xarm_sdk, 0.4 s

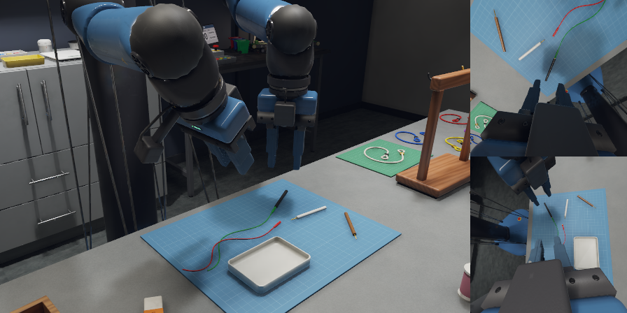R 517 -251 933, -8 59 -80, 100 0 -10, 23. L 505 -98 878, 0 0 -100, -90 -44 0, 34. Base. Camera 870 -680 1169, -59 71 -39, 77 64 0
right.set_servo_cartesian([516.6, -250.9, 933.2, -172.9, -36.2, 86.0])
right.set_gripper_position(212)
left.set_servo_cartesian([504.6, -98.2, 877.5, 179.9, 0.4, -63.8])
left.set_gripper_position(305)
base.move(0.0, 0.0, 0.0)

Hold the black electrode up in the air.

right.set_servo_cartesian([533.4, -214.3, 923.4, -178.2, -41.0, 102.3])
left.set_servo_cartesian([507.6, -102.8, 863.3, 179.9, 0.0, -71.5])
base.move(0.0, -0.1, 0.0)
